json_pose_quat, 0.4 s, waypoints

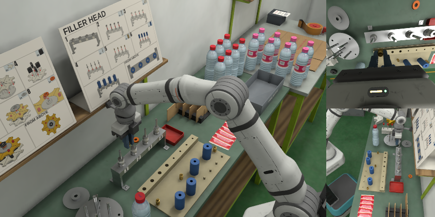R 484 -431 210, -1 0 -100, -79 -61 1, 14. Base. Camera 589 449 1084, -21 -75 -63, -96 27 -1
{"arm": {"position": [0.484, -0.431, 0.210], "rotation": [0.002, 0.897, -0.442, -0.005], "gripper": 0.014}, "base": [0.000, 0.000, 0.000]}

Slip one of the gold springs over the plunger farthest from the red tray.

{"arm": {"position": [0.519, -0.432, 0.215], "rotation": [0.002, 0.897, -0.441, -0.002], "gripper": 0.000}, "base": [0.001, 0.000, 0.000]}
